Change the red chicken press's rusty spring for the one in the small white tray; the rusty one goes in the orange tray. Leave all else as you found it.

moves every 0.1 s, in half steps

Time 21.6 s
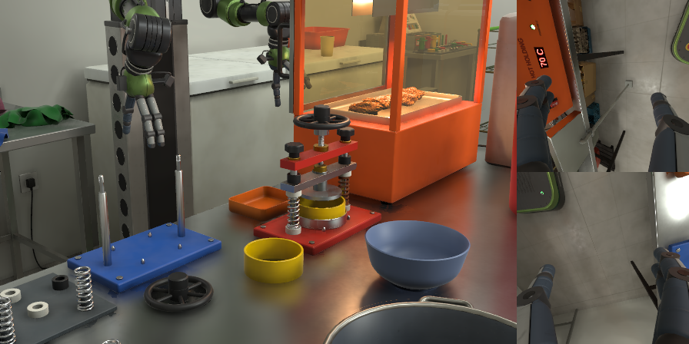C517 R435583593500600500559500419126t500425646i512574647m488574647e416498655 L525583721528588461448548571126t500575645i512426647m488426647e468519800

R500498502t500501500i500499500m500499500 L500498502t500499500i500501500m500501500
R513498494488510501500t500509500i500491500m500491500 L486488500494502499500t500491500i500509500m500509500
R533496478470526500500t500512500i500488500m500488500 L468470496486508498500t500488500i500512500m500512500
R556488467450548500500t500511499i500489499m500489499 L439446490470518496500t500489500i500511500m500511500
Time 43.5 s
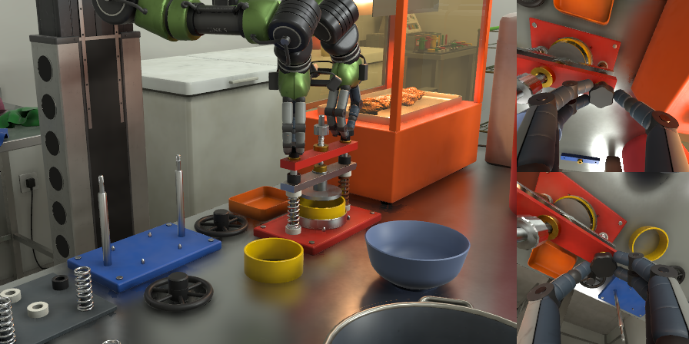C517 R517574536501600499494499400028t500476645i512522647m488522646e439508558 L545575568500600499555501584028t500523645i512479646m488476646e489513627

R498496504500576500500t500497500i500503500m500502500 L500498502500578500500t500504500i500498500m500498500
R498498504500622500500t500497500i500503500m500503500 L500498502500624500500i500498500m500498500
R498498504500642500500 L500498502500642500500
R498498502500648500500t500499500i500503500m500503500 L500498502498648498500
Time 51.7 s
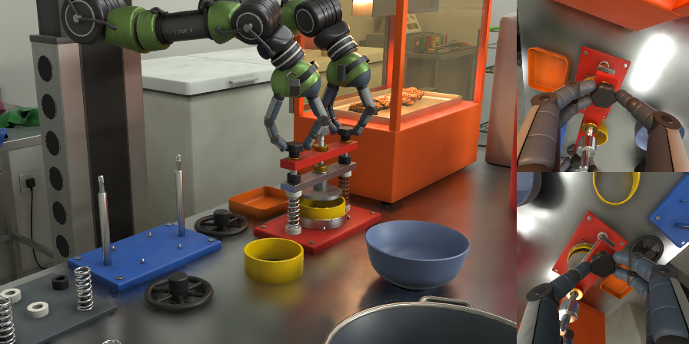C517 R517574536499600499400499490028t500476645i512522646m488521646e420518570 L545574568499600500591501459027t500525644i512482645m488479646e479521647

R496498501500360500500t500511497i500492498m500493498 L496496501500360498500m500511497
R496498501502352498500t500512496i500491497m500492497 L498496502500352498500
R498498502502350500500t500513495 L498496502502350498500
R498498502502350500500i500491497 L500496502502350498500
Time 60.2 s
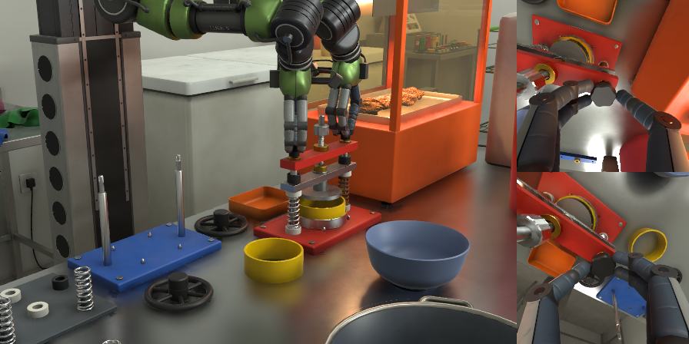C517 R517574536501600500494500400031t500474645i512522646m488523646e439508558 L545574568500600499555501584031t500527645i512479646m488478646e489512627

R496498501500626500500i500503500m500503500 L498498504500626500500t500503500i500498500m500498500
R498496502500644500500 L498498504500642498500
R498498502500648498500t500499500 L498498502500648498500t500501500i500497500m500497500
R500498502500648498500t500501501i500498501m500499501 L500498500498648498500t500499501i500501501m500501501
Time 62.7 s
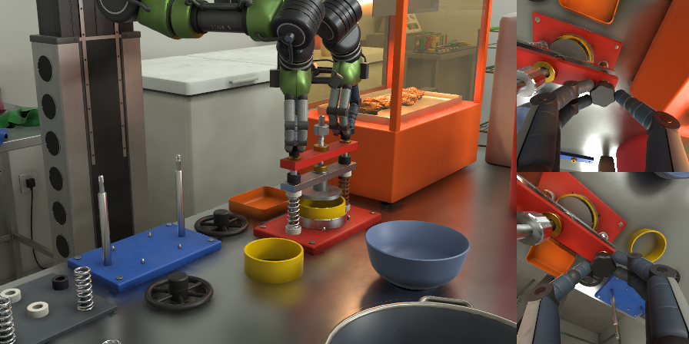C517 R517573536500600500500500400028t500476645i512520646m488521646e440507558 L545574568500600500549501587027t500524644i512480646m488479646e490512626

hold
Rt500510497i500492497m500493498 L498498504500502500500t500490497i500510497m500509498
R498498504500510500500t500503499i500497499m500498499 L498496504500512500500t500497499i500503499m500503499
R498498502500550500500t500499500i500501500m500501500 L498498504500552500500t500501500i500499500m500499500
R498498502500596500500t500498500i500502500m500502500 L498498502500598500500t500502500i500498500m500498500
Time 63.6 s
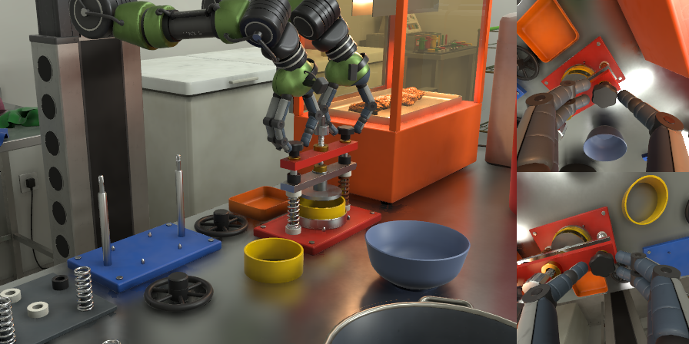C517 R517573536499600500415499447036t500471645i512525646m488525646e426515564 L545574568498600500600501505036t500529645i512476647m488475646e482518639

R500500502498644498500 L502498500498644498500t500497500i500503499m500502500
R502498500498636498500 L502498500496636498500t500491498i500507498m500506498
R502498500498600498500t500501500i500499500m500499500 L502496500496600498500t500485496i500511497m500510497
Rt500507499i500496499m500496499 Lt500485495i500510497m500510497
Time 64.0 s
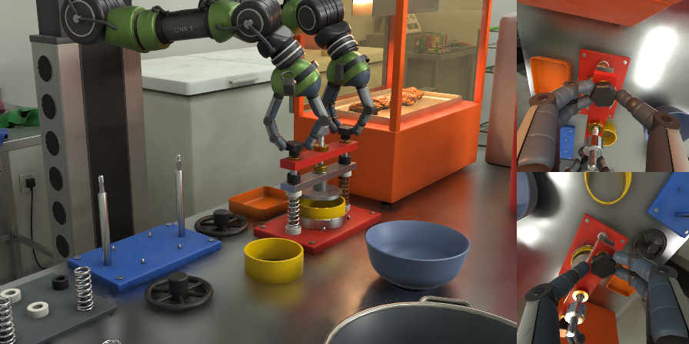C517 R517573536500600500401500517031t500474645i512522646m488523646e420519570 L545574568499600500577501437028t500525644i512480645m488479645e479521647

R498498504500486498500t500512496i500491497m500491497 L496496500498486498500t500485495i500510497m500511497
R498498504500428500500t500514495i500489496m500489496 L496496500498428500500t500486496i500511497
R498498504500386500500t500514495i500487496m500487496 L496496500500386500500
R498498504500364500500t500513496i500489497m500489497 L498496500500364500500
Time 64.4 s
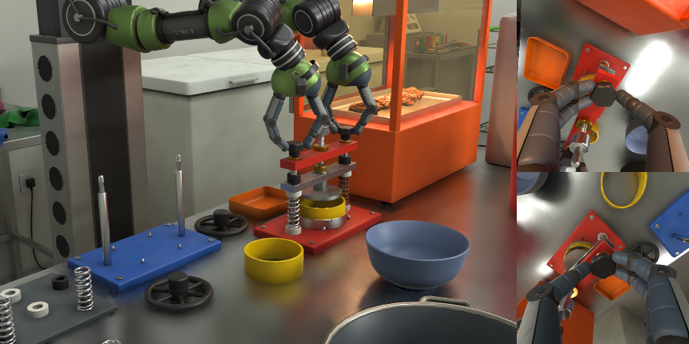C517 R517574536499600499403499476027t500476644i512520646m488521646e421518569 L545574568499600500596501472027t500525644i512481646m488480646e479520645

R498496504502354500500t500511497i500491498m500491498 L498496500500354498500
R498496504502352500500t500510497 L498496502500350498500
R498496504502350500500 L498496502502348498500
R496498503502350500500t500512497i500490497m500490497 L500496502502348498500
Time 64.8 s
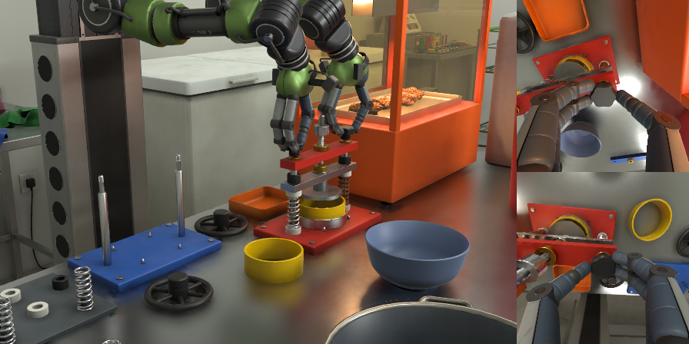C517 R517573536500600499457499410027t500476644i512520646m488521646e431513562 L545574568499600499583502556027t500525644i512481646m488480646e485516634

R496496503502378500500t500506499i500495499m500495499 L500496502504376499500t500493498i500505499m500505499
R496496503502426500500t500500499i500501500m500500501 L500496504502424498500t500501500i500501500m500501500
R496498501502496500500t500499500i500502500m500502500 L500496504502494498500t500502500i500499500m500499500
R496498501500566500500t500497500i500502500m500503500 L500496504500562498500t500503500i500498500m500498500
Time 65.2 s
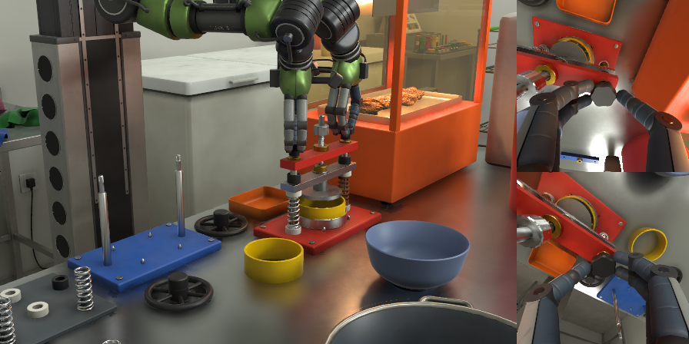C517 R517573536500600500497500400030t500475644i512522647m488523647e439508558 L545574568500600499554501584030t500527645i512480646m488478646e489512627

R496498501500616500500t500497500i500503500m500503499 L500498504500614498500i500497500m500497500
R498498502500640500500 L498498504500638498500
R500498502500648498500 L498498502500646498500t500499500
R500498502500648498500i500503500m500502500 L498498502500648498500t500499500i500496500m500497500
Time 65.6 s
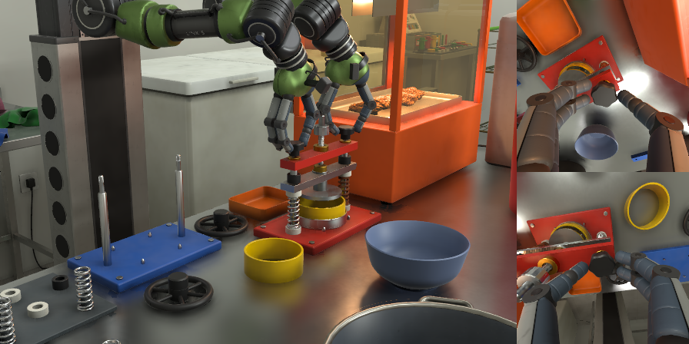C517 R517573536499600500429499429036t500472645i512525647m488526646e428514563 L545573568499600500597501526035t500528645i512477646m488476646e483518637

R502498502500646498500t500503501i500496500m500496501 L500498500500646498500t500501501i500499501m500499501
R502498500498642498500m500496501 L500498500498642498500t500497500i500503500m500503500
R502498500498620498500t500498501 L502498500498620498500t500491498i500509498m500508498
R500498500499578496500t500502499i500499499m500499499 L502498500496578498500t500485495i500513496m500513496
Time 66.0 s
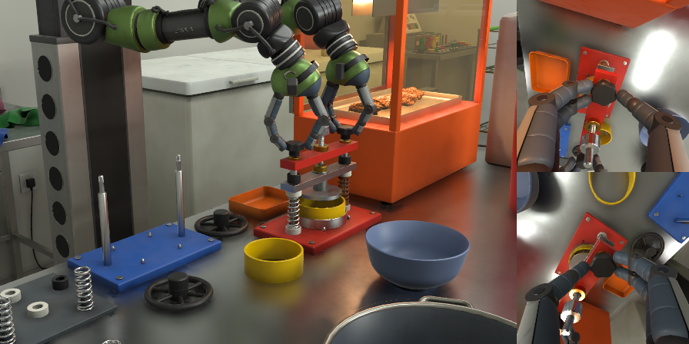C517 R517573536499600500401499512033t500473646i512522647m488523647e420518570 L545573568500600500580501440029t500525645i512479646m488479645e479520647

R500498502498520498500t500508497i500495498m500495498 L500498502498520498500t500486496
R498498504500454500500t500514496i500490497m500491497 L498498502500454500500t500486496i500512497m500510498
R498498504500406500500t500514496i500489497m500489497 L498498502500406500500
R498498502500374500500t500514496i500488497m500489497 L498498502500374500500
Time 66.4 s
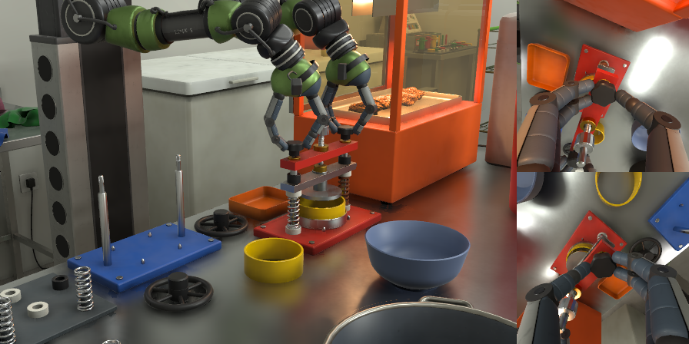C517 R517573536499600500401499486027t500476644i512521646m488521646e420518569 L545574568499600500593501463027t500525644i512480646m488480646e479520646

R498496502500360500500 L498498502500360498500
R498496502502352500500 L498498502500352498500
R498496504502350500500 L500498504500350498500
R498496502502350500500i500488496 L500498504500350500500
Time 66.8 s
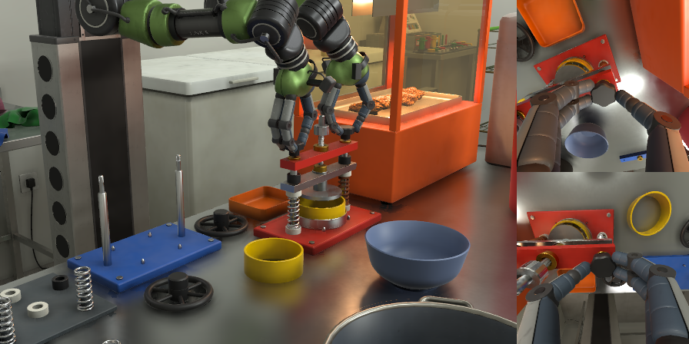C517 R517573536499600499438499421027t500476644i512520646m488521646e430514562 L545574568500600499593501537027t500525644i512481646m488480646e484517636

R498496504502360498500t500511497i500491497m500492498 L498498504502360500500t500490497i500508498m500507498
R498496504502402500500t500504499i500497499m500497499 L498498504502402500500t500497499i500503499m500503499
R498496504502458500500t500499500i500501500m500501500 L498498504502458500500t500501500i500499500m500499500
R498498502500534500500t500498500i500502500m500502500 L498498504502534500500t500502500i500498500m500498500
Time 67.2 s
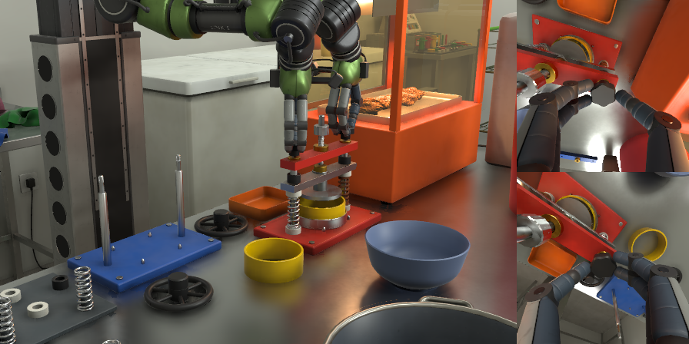C517 R517573536500600500496500400030t500475644i512522646m488522646e439508558 L545573567500600499553501585030t500526644i512479646m488479646e490512627

R498498502500592500500t500497500i500503500m500503500 L498498504500592500500t500503500i500497500m500497500
R498498502500632500500t500497500 L498498504500630500500t500503500
R498496502500644500500 L498496502498644498500
R498498502500648498500t500499500i500504500m500503500 L498498500498648498500t500499500i500496500m500497500
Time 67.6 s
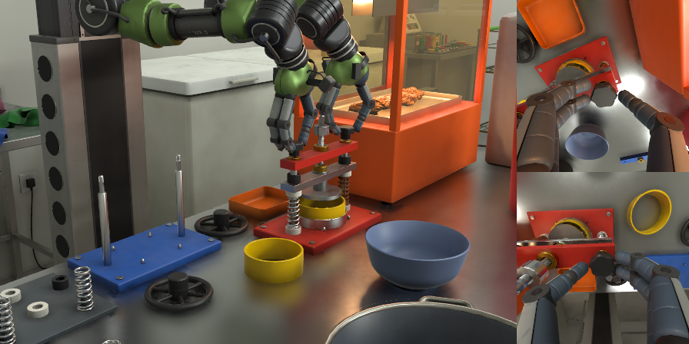C517 R517573536499600500429499429036t500472645i512524646m488525646e430514562 L545573568499600500596501527036t500529644i512476646m488476646e484517635

R500498502498648498500t500503501i500497500m500496500 L500498500498648498500t500498501i500503500m500503500
R500500502498644498500m500496500 L502498500498644498500t500497501i500503500
R502498502498636498500t500504501 L500498500498636498500t500498500i500503500m500502500
R500498500499600496500t500501500i500499500m500499500 L500498500496600498500t500493498i500505499m500504499
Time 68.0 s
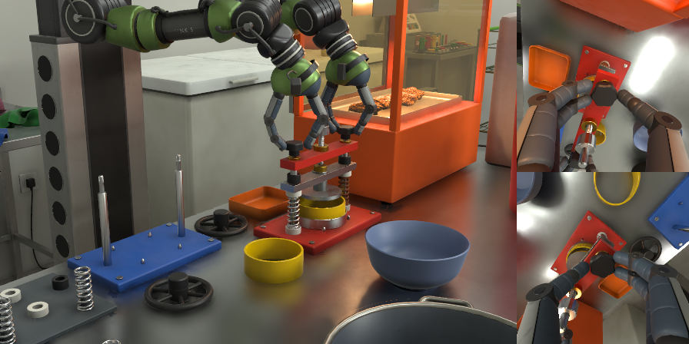C517 R517573536499600500400499506031t500474646i512522647m488522646e420518569 L545573568499600501584501445032t500527645i512478646m488478646e479520646

Rt500507498i500496499m500496499 Lt500487495i500509497m500508497
R498498502500486498500t500512495i500491497m500491497 L498498500498486500500t500487496i500509497m500509497
R498498502500428500500t500514495i500489496m500488496 L498496500500428500500t500485496i500511497m500510498
R498498502500386502500t500515495i500487496m500487496 L498496500500386500500t500486496m500510497
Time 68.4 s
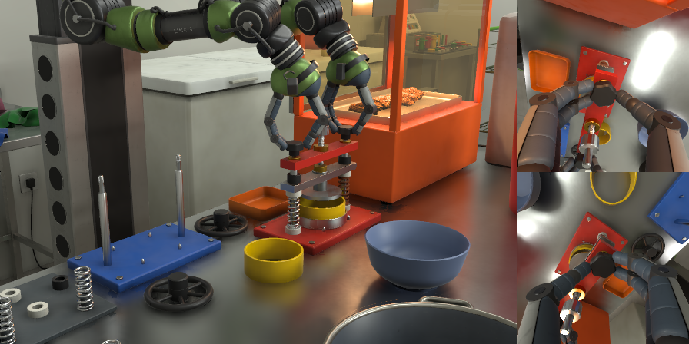C517 R517573536500600500400500504028t500476645i512521646m488521646e420519570 L545574568499600500585501447028t500525644i512480646m488480645e479521647

R498498502500364500500 L498496502500364498500
R498496502502354500500i500488497 L498496502500354498500m500510497
R498494502502352498500 L498494502502350498500
R498494502502350498500 L498494502502348498500
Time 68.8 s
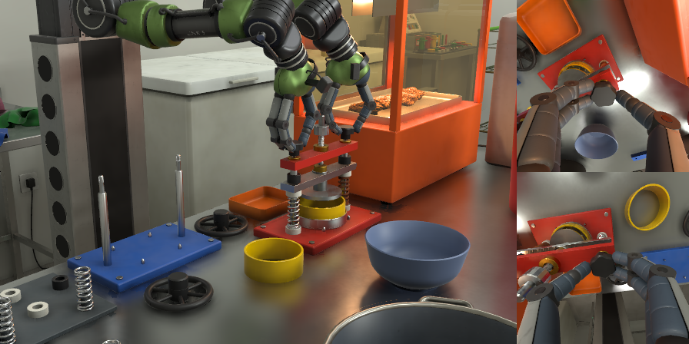C517 R517573536500600499438499421027t500476645i512520646m488521646e428515563 L545574568499600499593501537027t500525644i512480646m488480646e483518637

R498494502502352498500 L498492504502350498500
R498492504502378500500 L498492504502378498500
R498492504502426500500 L500492504502426500500
L500492504502468500500
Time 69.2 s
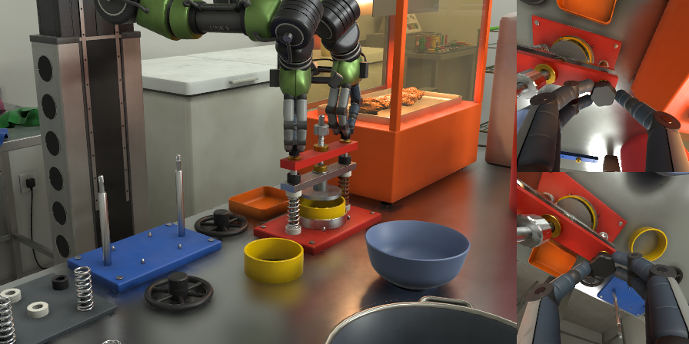C517 R517573536500600500498500400027t500476645i512520646m488521646e439508558 L545573568500600499551501586027t500524644i512480646m488480646e489512627

R498492504500492500500
L498492504
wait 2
R498492502
R498490502
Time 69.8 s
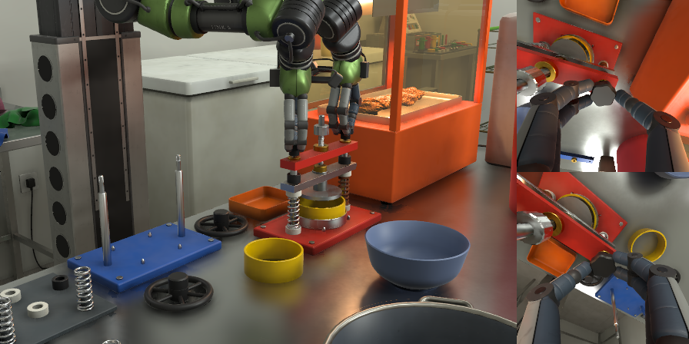C517 R517573536500600500500500400027t500476645i512521647m488521646e440507558 L545573568500600500549501587027t500524644i512480646m488480646e490512626

Rt500513496i500488496
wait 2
R498496504t500507498i500494498m500494498 L498496504t500494498i500506498m500506498
R498498502500508500500t500501500i500501500m500501500 L498498504500510498500t500499500i500501500m500501500
R500500502498550500500t500499500i500502500m500502500 L498498504500552500500t500501500i500499500m500499500
R500500502498596500500t500497500i500503500m500503500 L498498502500598500500t500503500i500497500m500497500
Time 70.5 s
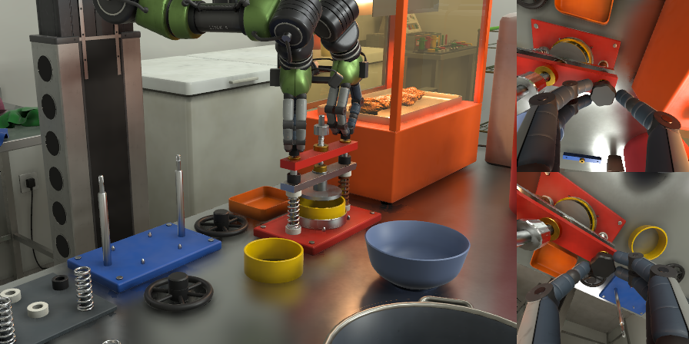C517 R517573536500600499485499401031t500474645i512522647m488523647e439508558 L545573568499600499562501578031t500526645i512478647m488478646e489512627

R498500502500632500500t500497500i500504500m500503500 L498500502500632500500t500503500i500497500m500497500
R496500501500644498500 L498500502500646498500
R496500501500648498500t500499500i500504500m500503500 L498500502498648498500i500496500m500496500
R498500502500648498500t500504500i500496500m500496500 L500498502498648498500t500497501i500503500m500503500
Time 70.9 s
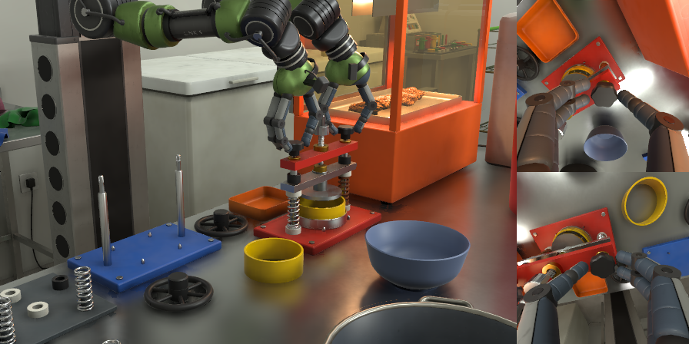C517 R517573536499600499415499447037t500472645i512526647m488526647e427515564 L545573568499600500600501504037t500528645i512475647m488475646e482518638

R500500502500644498500 L500498500498644498500
R500498502500636498500t500504500 L500498500498636498500t500498499i500503499m500503499
R500498502498598498500i500499499m500499499 L500498500496600498500t500492497i500506498m500505498
Rt500508497i500495498m500495498 Lt500486495i500509497m500508497
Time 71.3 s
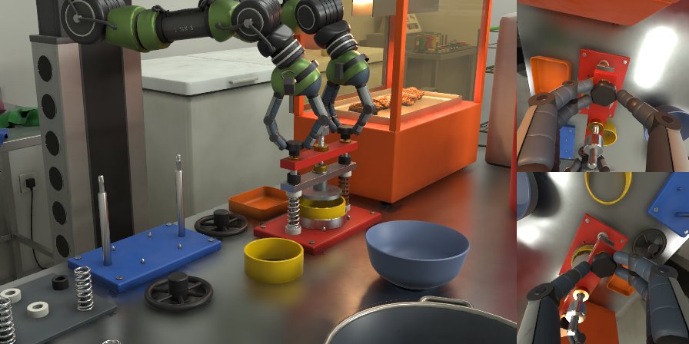C517 R517573536500600500401500516030t500475645i512522646m488523647e420518570 L545573568500600500577500437029t500526644i512479646m488479645e479521647

R498498502498486498500t500513495i500490496m500489496 L498498500498486500500t500486496i500509497m500508498
R498498502500428500500t500513495i500489496m500488496 L498496502500428500500t500486496i500511497m500510498
R498498502500386500500t500514496i500488497m500487497 L496496501500386500500
R498496502500364500500m500488497 L496496501500364498500i500511497
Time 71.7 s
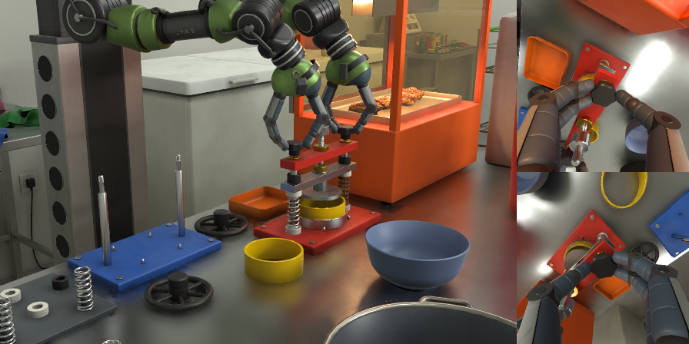C517 R517573536499600499403499476027t500477644i512521646m488522646e421518569 L545573568499600500596501472027t500525644i512480646m488480646e479520645

R498496502502356500500 L498496502500354498500t500486496
R498498502502352500500 L498496502502350498500
R498498502502350500500 L498496502502348498500
R496498501502350500500 L498496504502350500500
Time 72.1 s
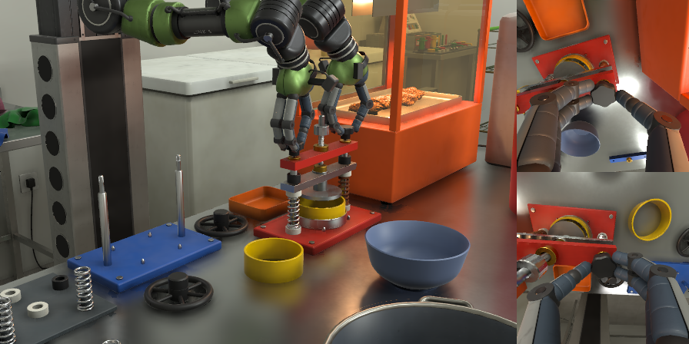C517 R517573536500600498457499410027t500477645i512521646m488521646e431513562 L545573568500600499582501557027t500525644i512481646m488480646e485516634

R496496501504376500500t500507498i500495499m500494499 L498496504502378500500t500493498i500505498m500505498
R498496502504424500500t500501500i500501500m500501500 L498496504502426500500t500501500i500501500m500501500
R498498502502496500500t500499500i500502500m500502500 L498496504502496500500t500502500i500499500m500499500
R498498502500566500500t500498500i500503500m500503500 L498498504502566500500t500503500i500498500m500498500
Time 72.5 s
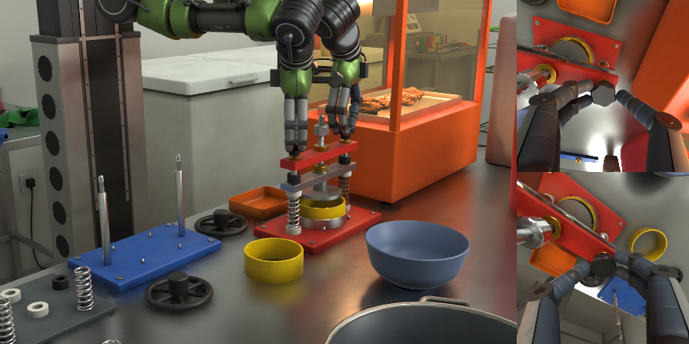C517 R518573536501600500492500400031t500474645i512522646m488523646e439508558 L545573567500600499557501582031t500527645i512479646m488479646e489512627

R496498501500616502500t500497500i500504500m500504500 L498498504500616500500t500503500i500497500m500497500
R496498501500640500500m500503500 L498498502500640498500t500502500
R498498504500646500500 L498498502498648498500t500499500
R498498504500648498500i500502500m500501500 L500498500498650498500t500499500i500496500m500496500
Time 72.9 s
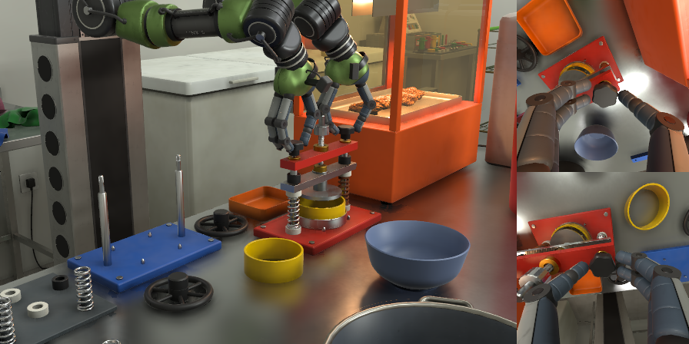C517 R517573536499600500429499429037t500472645i512525646m488526646e428514563 L545573568499600500596501527035t500529645i512476646m488476646e483518637

R500498502500644498500t500504500i500496500m500495500 L502498500498648498500t500502501i500499501m500499501
R500500500498640498500m500495500 L502496498498642498500t500497500i500503500m500503500
R502498500498620498500t500504500 L502496498496620498500t500491498i500509498m500509498
R500498502498578498500i500499500m500499500 L500496500496578498500t500485495i500513496m500513496
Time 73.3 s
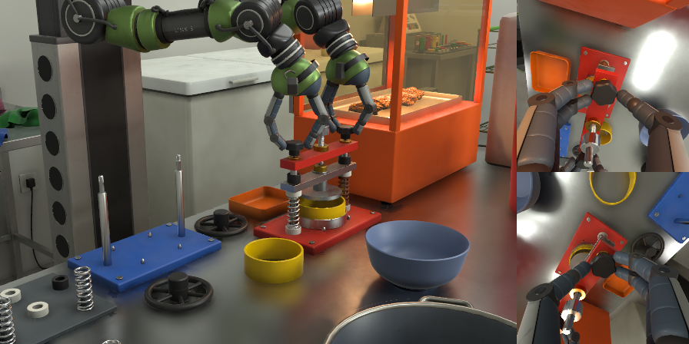C517 R517573536499600500401499512031t500475645i512522646m488523647e420518570 L545573568499600500580501440030t500526644i512479646m488480645e479520646

R498498502500522498500t500507497i500496498m500495498 L500498502498520498500t500486496i500511497
R498498502500456500500t500512496i500491497m500490497 L498498502500454500500t500486496i500512497m500510498
R498498502500406500500t500514495i500489496m500488496 L498498502500406500500
R498498502500372500500t500515496i500489497m500488497 L498498502500374500500
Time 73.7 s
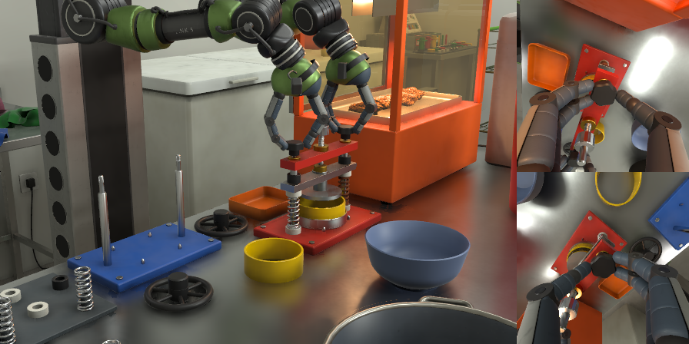C517 R517573536499600500401499486028t500477644i512521646m488522646e420518569 L545573568499600500593501463027t500525644i512480646m488481646e479520646

R498496502500358500500t500515495i500489497 L498498502500360498500
R498496502502352498500 L498496502500352498500
R498494502502350498500 L500496504502350498500
R498494502502350500500 L498494504502350498500
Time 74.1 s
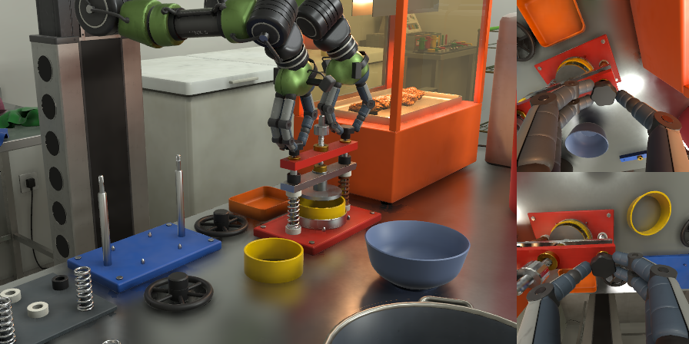C517 R517573536500600499438499422027t500477645i512521646m488521646e429514563 L545573567499600499593501537027t500525644i512480646m488481646e484517636

R498492502502358500500 L498494504502360500500
R498492502502398500500 L497494506502402500500
L497494506502448500500
R498492502502482500500
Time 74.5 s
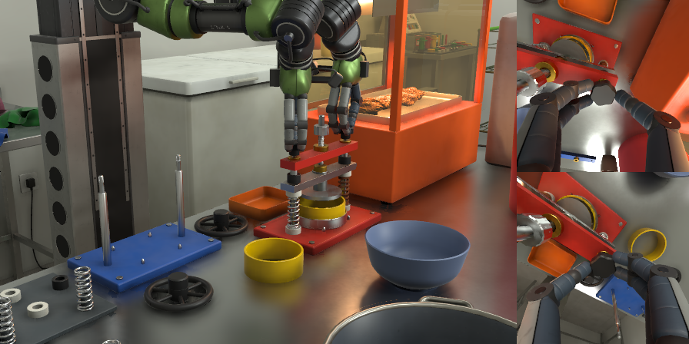C517 R517573536500600500498500400027t500477645i512521646m488521646e439508558 L545573568500600500551500586027t500524644i512480646m488480646e490512626

hold
Li500512496m500511496
hold
R498492502
R498490502
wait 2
R498494502t500511497i500492498m500491497 L498496504t500491497i500509497m500509497
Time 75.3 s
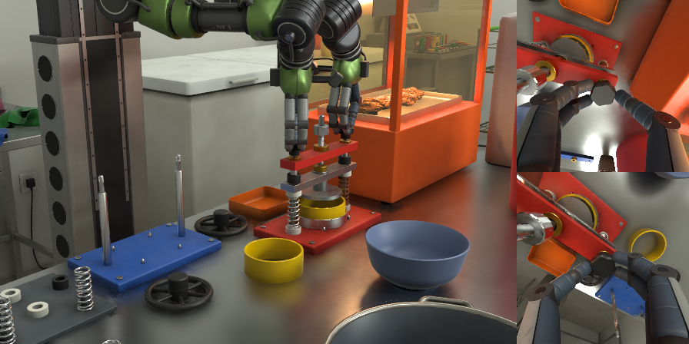C517 R517573536500600500500500400027t500476645i512521646m488521646e440507558 L545573568500600500549500587028t500524644i512480646m488480646e490512626

R498498502500508500500t500504499i500497499m500497499 L498498504500510500500t500497499i500503499m500503499
R498498502498550500500t500499500i500501500m500501500 L498500502500552500500t500501500i500499500m500499500
R498500502498596500500t500498500i500502500m500502500 L498500502498598500500t500502500i500498500m500498500
R498500504500632500500t500498500i500504500m500503500 L498500502498634500500t500503500i500497500m500497500
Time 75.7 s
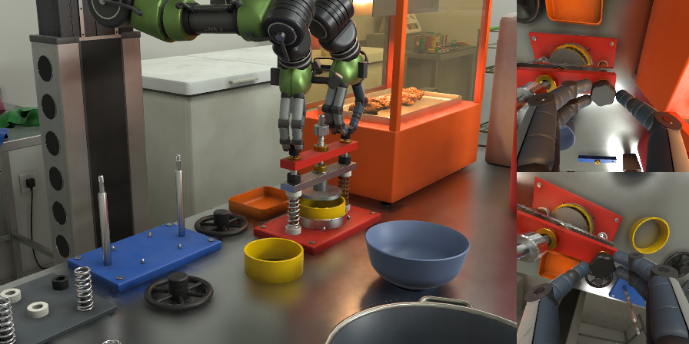C517 R517573536500600499466499406032t500474645i512522646m488523647e436510559 L545573568500600500575501566032t500526644i512477647m488478646e488514629

R498500504500644498500t500498500i500504500m500503500 L498498502500646500500m500497500
R498500504500648498500 L498498500500652500500
R498500502500646498500t500504500i500497500m500497500 L500498500498650498500t500498501i500503500m500503500
R498500502500644498500m500496500 L500498500496646498500t500497501
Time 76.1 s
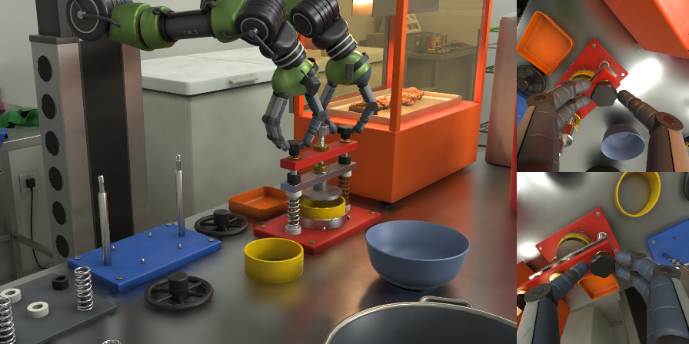C517 R517573536499600500410499456035t500473645i512525646m488525647e424517566 L545573568498600501600502494035t500528645i512476647m488476646e481519641

R500500502500636498500 L500498500496638498500t500499500i500501500m500501500
R500498502498600498500i500499500 L500496498496600498500t500495499i500504499m500503499
Rt500508497i500495498m500494498 Lt500489496i500508497m500507497
R498498502498486498500t500513495i500490497m500489496 L498498500498486498500t500486496i500510497m500510497
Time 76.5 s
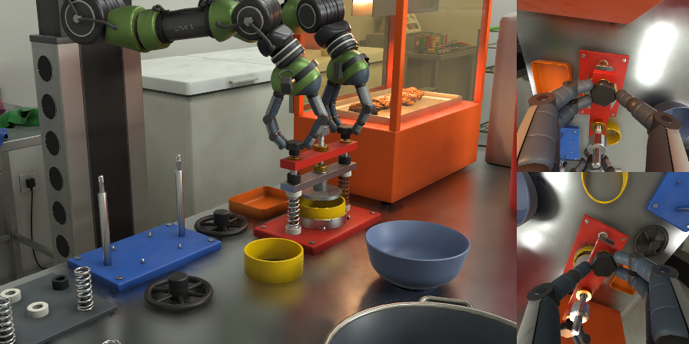C517 R517573536500600500402500519029t500476645i512522646m488522646e419519571 L545573568500600500576500435028t500525644i512479646m488480645e479521647

R498498502500428500500t500514495i500489497m500488496 L498498500500428500500t500488496
R496498501500386500500t500515495i500488496m500488496 L498496500500386500500t500486496i500512497m500511497
R498498502500364500500 L498496500500364500500
R498496502502354500500 L498496502500354498500
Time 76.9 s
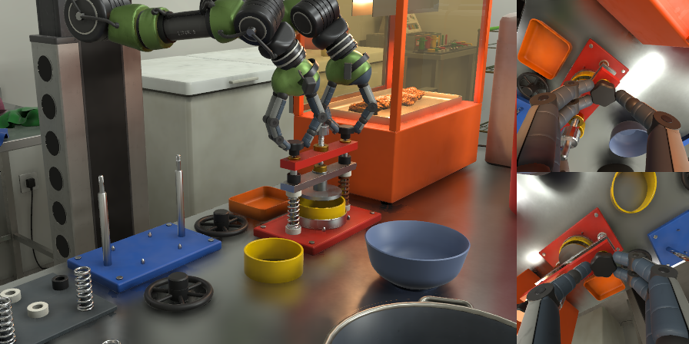C517 R517573536499600499410499456027t500477644i512521646m488521646e422517567 L545573568499600499600501493027t500525644i512480646m488480646e480520643

R498494502502350500500m500489497 L498496502500352498500
R498494500502350500500 L498494502502350498500
R498492500502350498500 L500492502502350500500
R498492502504376500500 L500492504502378500500
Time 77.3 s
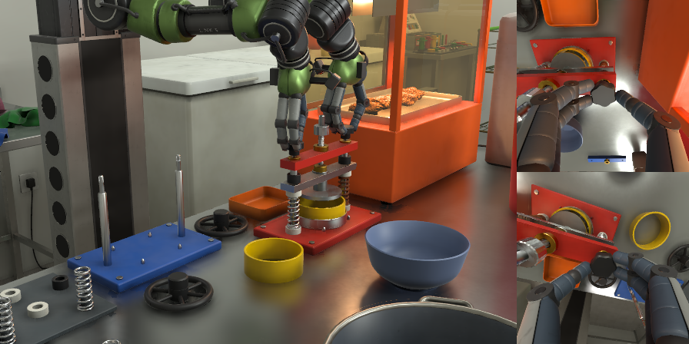C517 R517573536500600499477499403027t500477644i512521646m488521646e434511560 L545573567500600499568501574027t500525644i512480646m488480646e487515631

R498492502504424500500 L500492504502426498500
hold
R498492502
R498492502500498500500
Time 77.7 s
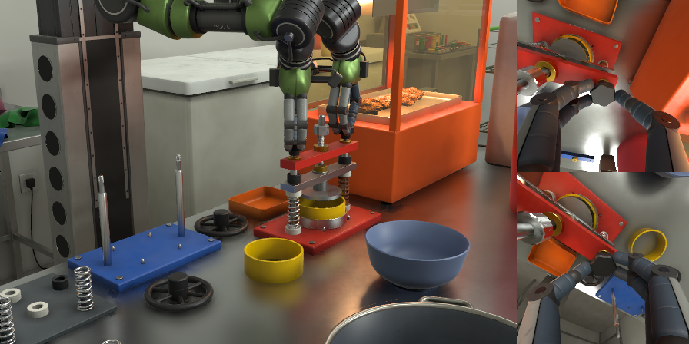C517 R517573536500600500499500400027t500477645i512521646m488521646e439507558 L545573568500600500550500587027t500524645i512480646m488480646e490512626

L498494504500500500500
hold
hold
R498490502
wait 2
R500494502t500511497i500491498m500491498 L498496502t500490497i500509497m500509498
R500498502498508500500t500504499i500497499m500497499 L498498502500510500500t500497499i500503499m500503499
R500498502498548500500t500499500i500501500m500501500 L498498502500550500500t500501500i500499500m500499500
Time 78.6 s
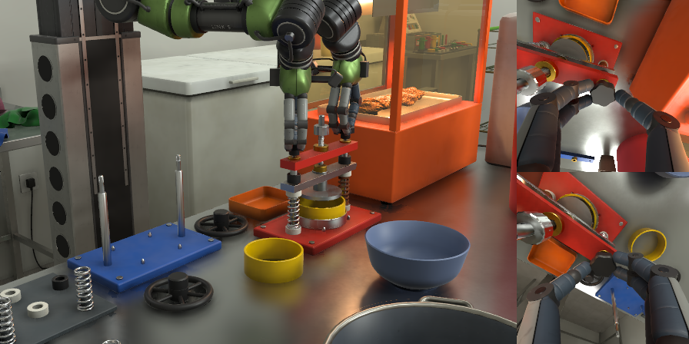C517 R517573536500600500499500400028t500476645i512521646m488521647e440507558 L545573567500600500551500586028t500525645i512479647m488480646e490512626

R500500502498596500500t500498500i500502500m500502500 L498498502500598500500t500502500i500498500m500498500
R498500502500632498500t500497500i500503500m500503500 L498500502500632500500t500503500i500497500m500496500
R496500503500646498500i500504500m500503500 L498498502500644498500i500497500
R496500503500648498500i500503500 L498498502498648498500t500502500
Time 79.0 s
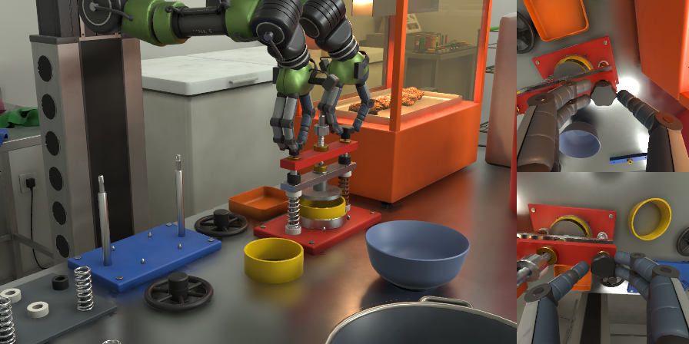C517 R517573536499600499437499422035t500473645i512524646m488524647e429514562 L545573568499600500593501537035t500528645i512476647m488476646e484517635

R498500504500646498500t500504501i500497501m500497500 L498498502498648498500t500497501i500503500m500503501
R498500502500642498500m500496500 L500500500498644500500
R500500502500636498500t500505500i500496500 L500500500498636498500t500500501i500501500m500499500
R500498502498600498500t500503498i500499499m500498499 L502498500496600498500t500496499i500503499m500502499
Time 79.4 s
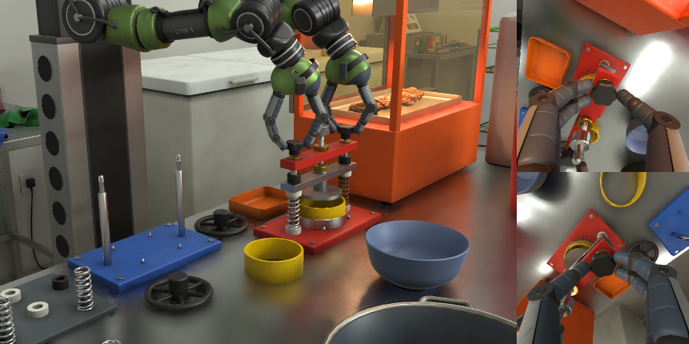C517 R517573536499600500400499496031t500475646i512522647m488522647e421518569 L545573568499600501588501453033t500528646i512478647m488478647e479520646

R500498502t500507497i500497498m500495498 Lt500490496i500507497m500506497
R498498502500486498500t500510496i500493497m500492497 L498498500498486500500t500484495i500512497m500512497
R496498501500428500500t500513496i500490497m500489497 L498498500500428500500t500487496i500512497
R496498501500386500500t500513496i500490497m500489497 L498496502500386500500t500490498i500509498m500507499
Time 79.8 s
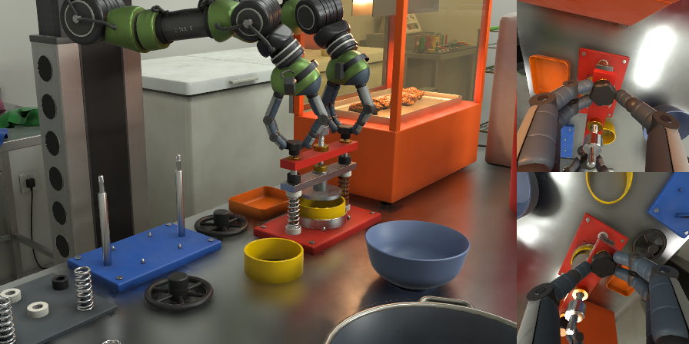C517 R517573536500600500400500504028t500476645i512522646m488521646e420518570 L545573567499600500585500447028t500524645i512479646m488480646e479521647

R498498502500364500500t500515495i500489497m500488496 L498496502500364500500t500489497i500510497m500508498
R498496502502354500500 L498496502500354498500t500487496i500511497m500509497
R498494502502350500500 L498496502502350498500t500490497i500508498m500506498
R498494502502350498500 L498494502502350498500
